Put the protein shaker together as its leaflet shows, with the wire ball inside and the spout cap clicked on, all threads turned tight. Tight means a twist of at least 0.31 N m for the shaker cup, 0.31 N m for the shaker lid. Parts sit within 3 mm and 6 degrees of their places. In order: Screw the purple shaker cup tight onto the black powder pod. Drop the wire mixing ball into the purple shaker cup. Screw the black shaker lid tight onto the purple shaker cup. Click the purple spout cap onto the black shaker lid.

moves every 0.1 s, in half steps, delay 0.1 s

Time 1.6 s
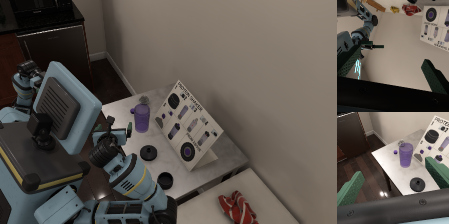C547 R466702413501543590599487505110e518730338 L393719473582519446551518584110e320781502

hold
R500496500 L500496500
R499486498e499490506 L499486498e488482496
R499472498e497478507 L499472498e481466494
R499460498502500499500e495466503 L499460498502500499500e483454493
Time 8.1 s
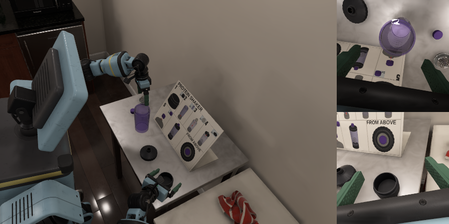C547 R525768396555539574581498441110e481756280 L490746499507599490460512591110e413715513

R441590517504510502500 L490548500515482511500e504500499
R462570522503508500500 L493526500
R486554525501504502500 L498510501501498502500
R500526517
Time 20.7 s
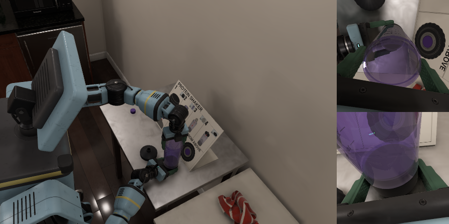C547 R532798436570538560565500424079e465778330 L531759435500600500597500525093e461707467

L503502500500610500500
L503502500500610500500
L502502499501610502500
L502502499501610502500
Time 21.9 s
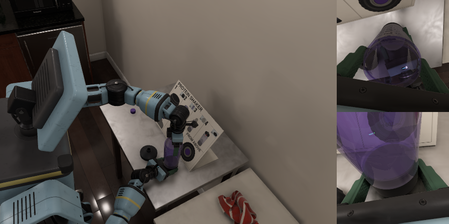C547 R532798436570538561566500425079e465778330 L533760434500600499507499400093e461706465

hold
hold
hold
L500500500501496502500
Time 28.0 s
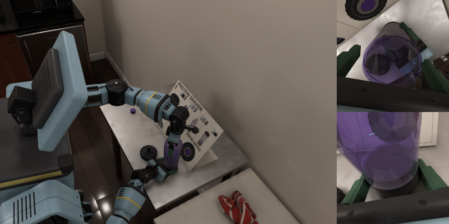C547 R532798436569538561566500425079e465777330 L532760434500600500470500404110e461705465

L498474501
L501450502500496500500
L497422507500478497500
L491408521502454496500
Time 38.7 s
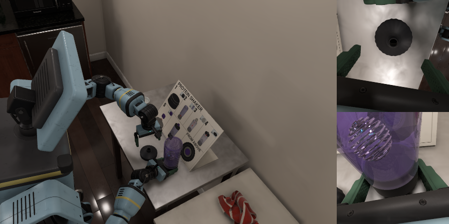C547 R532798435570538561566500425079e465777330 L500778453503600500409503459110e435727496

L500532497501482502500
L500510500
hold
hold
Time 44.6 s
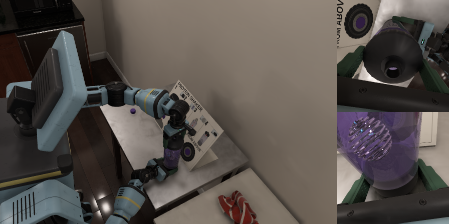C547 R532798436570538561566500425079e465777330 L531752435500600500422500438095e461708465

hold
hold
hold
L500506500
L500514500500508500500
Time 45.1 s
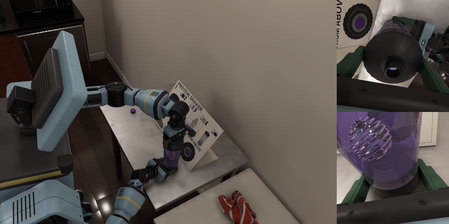C547 R532798436570538561566500425079e465777330 L531753435500600500422500438095e461708465

L500512500500548500500
L500504500500592500500
L501502502500614500500
L501502502500618500500
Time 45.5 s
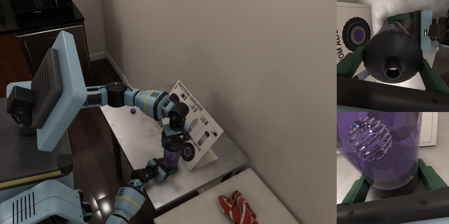C547 R532798436570538561566500425079e465777330 L531755435500600500402500478095e461709465

R500500500500500500500 L500502500500616500500
L500502500500616500500
L500502500500618500500
L500502500498618501500
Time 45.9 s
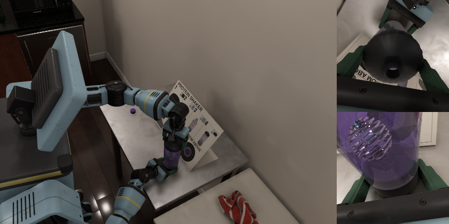C547 R532798436570538561565500424079e465777330 L531755435501600500420500560095e461707466

L499502498500618503500
L499502498501618502500
L499502498500618500500
L498502501500618500500
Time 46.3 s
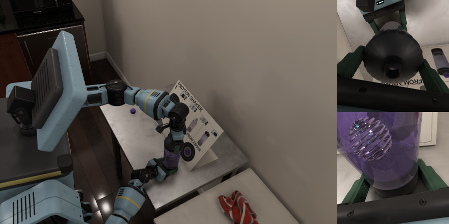C547 R532798435570538561565501424079e465777330 L531755434501600500494500600095e461706466

L498502501500618500500
L498502501501616502500
L498504501501616502500
L497504500500618503500
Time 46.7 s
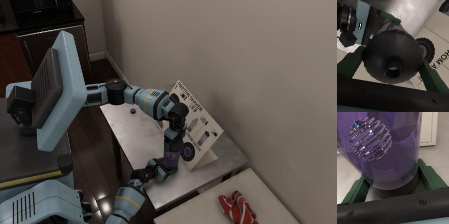C547 R532798436570538561565500424079e465777330 L531755434501600500572499569095e461705466

L497504500500618503500
L497504500500618503500
L497504502500618503500
L497504502500618503500
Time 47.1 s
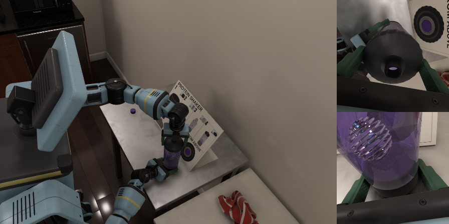C547 R532798435570538561565501424079e465777330 L531755434501600500600499500095e461705466

L497504502500618503500
L497504502502616503500
L497504502502618503500
L497504502502616503500
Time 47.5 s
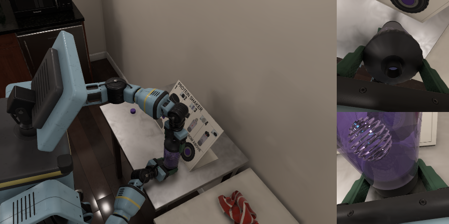C547 R532798435570538561565501424079e465777330 L531755434502600499556498417095e461704467

L498504504502618503500
L498504504503610500500
L498504504503570500500
hold
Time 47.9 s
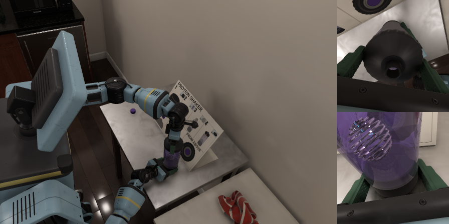C547 R532798436570538561566500425079e465777330 L531755434501600499479499402095e461704467

hold
hold
L500504503504500502511
hold
hold
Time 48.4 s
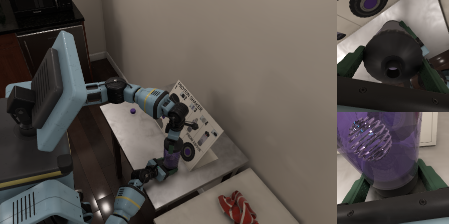C547 R532798436570538561566500424079e465777330 L531755434500600499474499403095e461704467

hold
L499498498500474500500
L499498498500428500500
L499498498500394500500
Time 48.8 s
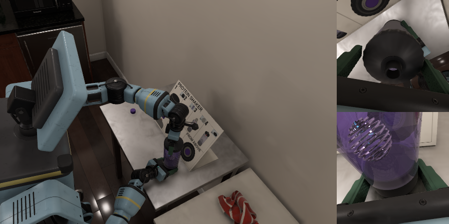C547 R532798436570538561566500425079e465777330 L531756435500600500481500402106e461704466

L499498498500384500500
L499500498501382502500
L499500498501382502500
L500500497500384500500
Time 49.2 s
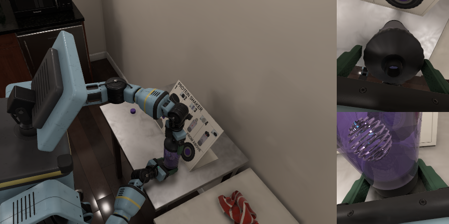C547 R532798436570538561566500425079e465777330 L531755434500600500559500419106e461704467

L500500500502384499500e500510500
L500502500500382500500
L500502500500382500500
L503500500501382502500
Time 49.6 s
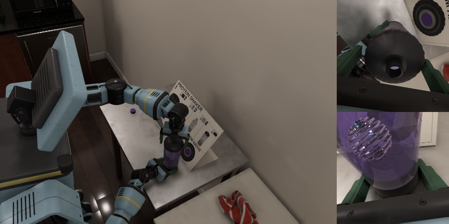C547 R532798436570538561566500425079e465777330 L531755434500600500600500492106e461705466

L502500499501382502500
L500502500500408500500
L500502500502456499500
L500500500
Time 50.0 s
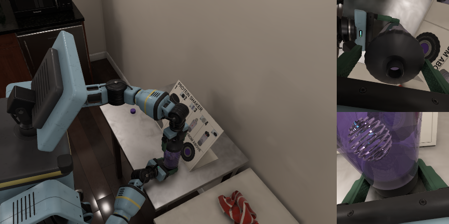C547 R532798436570538561566500425079e465777330 L531756434500600500575500567106e461706466

L500498500500500500500
L500500500
L500500500500500500460
L500500500500500500460
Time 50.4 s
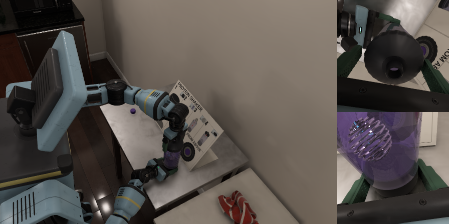C547 R532798436570538561566500425079e465777330 L531755434500600500571500570106e461706466

L500500500500500500460
L499500498500500500490
L500500500500524500490
L501502502498568501490
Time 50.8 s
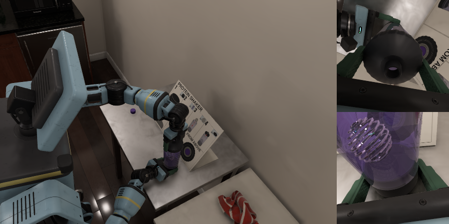C547 R532798436570538561566500425079e465777330 L531755434500600500571500570094e461706466

L501502502498600501500
L500502500500608500500
L498502501498610501500
R500500500 L498502501498610501500
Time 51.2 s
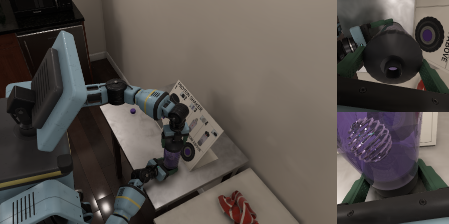C547 R532798435570539561566500424079e465777330 L531756434500600501599499515094e461705466

L498502501498610501500
L498502501500610503500
L497502502500610503500
L497502502500610503500
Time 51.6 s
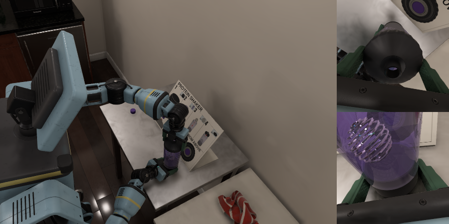C547 R532798435570539560565500424079e465777330 L531756434501600500585499447094e461705467

L497502502500600503500
L498502504501584502500
L500502503503558500500
L500502503503528500500
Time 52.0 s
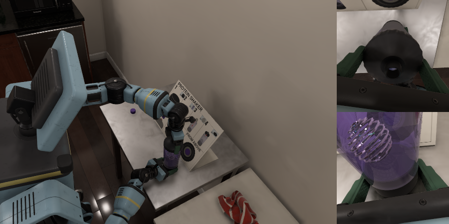C547 R532798435570538560565500424079e464777330 L531756434501600499520499402094e460704467

hold
hold
R501500502500496500531 L500502503501504502516
hold
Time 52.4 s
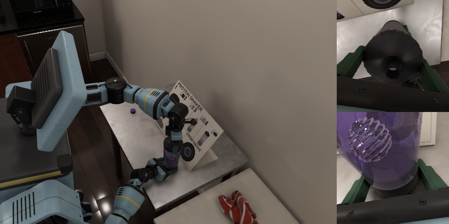C547 R532798435571538559564500423079e464778331 L531756434501600499509499400094e461704467

L500502503503504500500
R500500500
hold
hold
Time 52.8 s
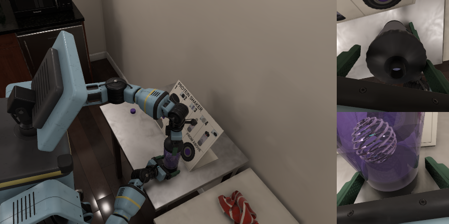C547 R533798436570538560565500424110e465777330 L531756435500600500507500400110e461704467

R496498498 L502494499
R482490486 L502474499
R465480468 L498450501
R442470450495500506500 L489426513502494499500
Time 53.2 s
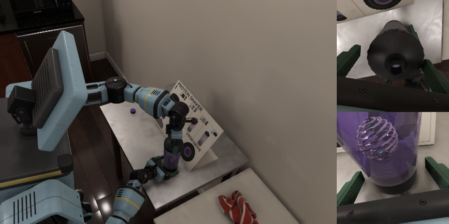C547 R530797433570538561566500425110e464778328 L531752435500600500507500400110e461703466

R425462436489502515500 L475416527505488497500
R413456427482502523500 L452432556505484494500
R407456424476500529500e491502460 L430460581505480494500
R408458426473500531500e491504477 L417488598505478494500
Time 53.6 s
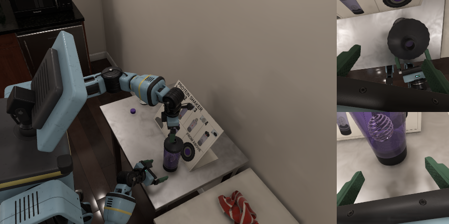C547 R513788419564552556565500424110e462779316 L524737443504600503516503401110e457695475

R417460431475500530500 L413508599507480493500
R432468443480500524500 L415526597505480494500
R450474457486502518500 L419534597505480494500
R474486477 L422544597505480494500
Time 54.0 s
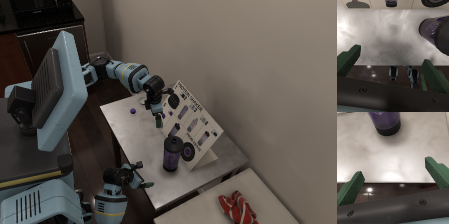C547 R497781405552571546566500425110e461780312 L505739464509599509531505405110e439696498

L423548596504480492500
R500500500498500501500 L427552594504480492500
L428554593504482492500
L433560592503482490500
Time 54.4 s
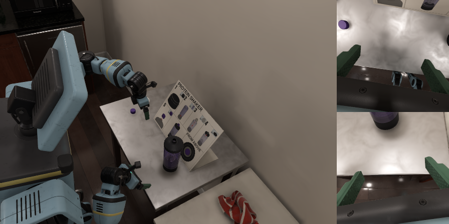C547 R495779403551574544566500425110e461780313 L489750484513598514545506411110e418702512

L436564590503480490500
L439570590503480490500
L445574588505480489500
L454580587505482489500
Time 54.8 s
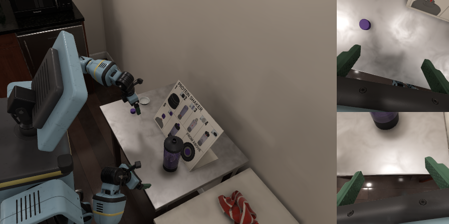C547 R495779403550574544566500425110e461780313 L475764504518597518558505419110e395707519

L460586582503482490500
L473588576503482490500
L486586564503484490500
L501572546501488492500
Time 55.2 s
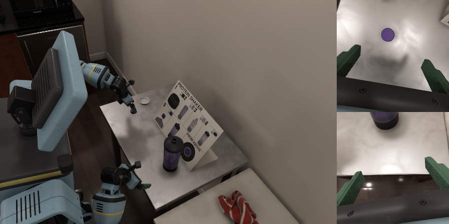C547 R495779403551574544566500425110e461780313 L468782521522595524568502427110e382711519

L510556527501492494500
L509530513500496497500
hold
hold
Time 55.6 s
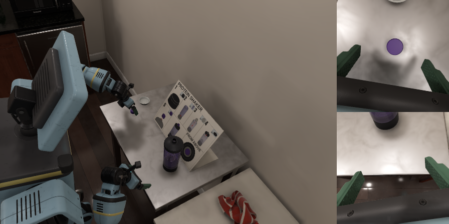C547 R495779403551574544566500425110e461780313 L469792526524594525572500431110e383715519

hold
hold
hold
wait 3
L510516507500500500460
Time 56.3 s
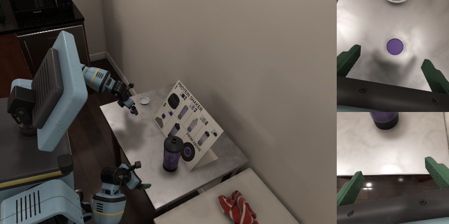C547 R495779403551574544566500425110e461780313 L469792526524594525572500431110e383715519

L518534514500500500460
L518542514500500500460e528512498
L514534512
R500500500 L507518507
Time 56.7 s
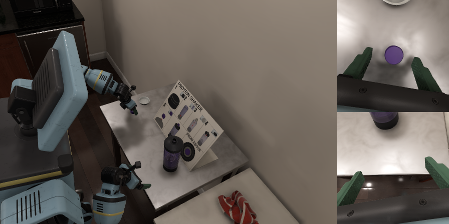C547 R495780403550574544566500425110e461780313 L472799529524594525572500431064e387717518

hold
hold
hold
L500502500500500500460
L500500500500500500460
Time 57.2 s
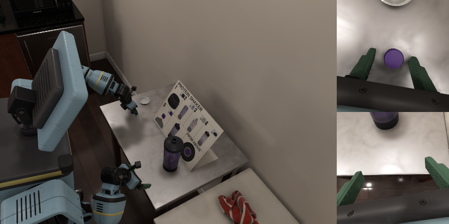C547 R495779403551574544566500425110e461780313 L472800529524594525572500431060e388718518

L500500500500500500460
L500500500500500500460
L500500500500500500468
hold
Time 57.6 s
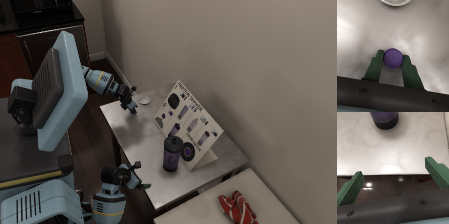C547 R495780403551574544566500425110e461780313 L472800529524594525572500431032e388718518

L500488500
L500466500
L506442491500504500500
L513426476498510501500
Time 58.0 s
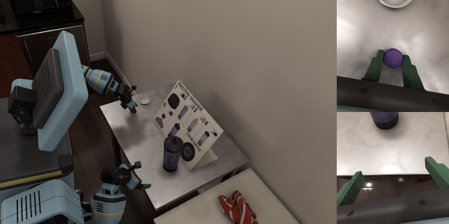C547 R495780403551574544566500425110e461780313 L472797529525594525572500431032e388717518

L524416454500516503500
L535414436500520503500
L545420422500522503500
L551428412498520501500
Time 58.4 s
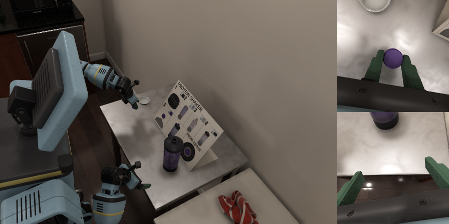C547 R495780403551574544566500425110e461780313 L477780520526594522564500423032e388712519

L551434410498520501500e559482493
L553438409498522501500
L554440407498522501500
L555444405498522501500
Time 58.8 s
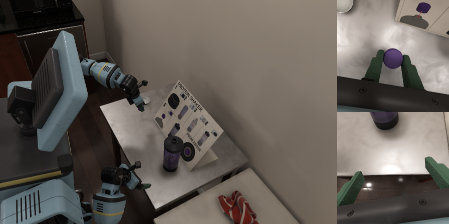C547 R495779403551574544566500425110e461780313 L487767504528594518553500415032e400709518

L558444405500522500500
L559444404500522500500
L559448404500522500500
L559450404499522498500
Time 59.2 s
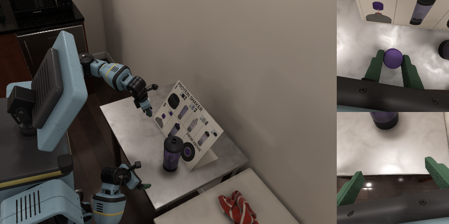C547 R495780403551574544566500424110e461780313 L501753481530595512537500407032e417706512

L559450404499522498500
L561452403499522498500e577470446
L564454403500522497500
L564460400500522497500
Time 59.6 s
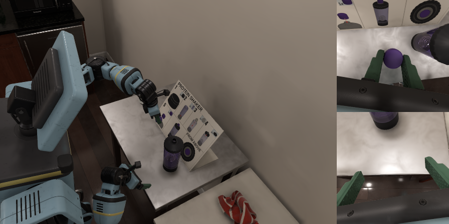C547 R495780403551574544566500424110e461780313 L514742460532594506521500402032e435701502

L562470404500522497500
L558482412500522497500
L546502433500518497500
L525526460499512496500
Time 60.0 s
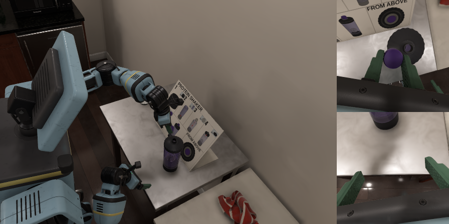C547 R495780403551574544566500424110e461780313 L527736440534594502505500400032e449696487

L510532483
L503518498
L501504502500500500500
hold
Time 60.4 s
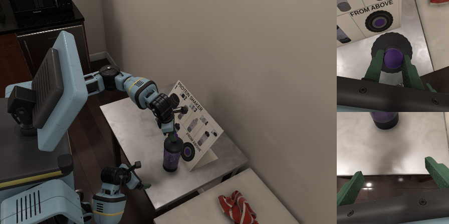C547 R495780403551574544566500425110e461780313 L531740434536593500499500400032e452699483

hold
L500504497
L502512496
L502518496
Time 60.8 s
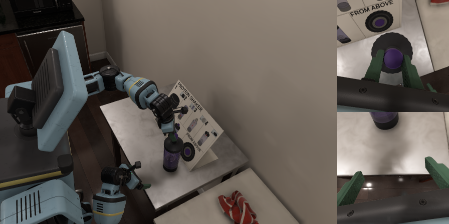C547 R495780403551574544566500425110e461780313 L531741434535593500499500400032e452699483

L500522497
L499522498
L500524500
L501522502
